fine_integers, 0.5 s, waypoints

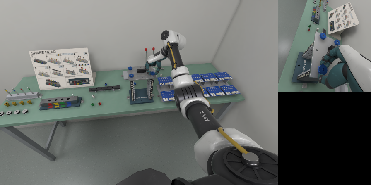R 585 -413 245, 0 0 -100, 65 76 0, 22, tips 15 28 124, 24 65 126, 6 65 125, -10 40 63, -21 40 57. Base. Head -28 45. Camera 68 -44 713, 62 -33 -71, -47 -88 0
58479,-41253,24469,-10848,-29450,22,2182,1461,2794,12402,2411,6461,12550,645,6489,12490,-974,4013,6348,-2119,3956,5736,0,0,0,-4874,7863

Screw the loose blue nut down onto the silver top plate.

58364,-41127,24460,-22885,-21461,49,621,1707,4141,12114,2305,5729,12346,551,5817,12228,-966,4009,5892,-2076,4014,5334,-9,-1,-2,-4867,7866
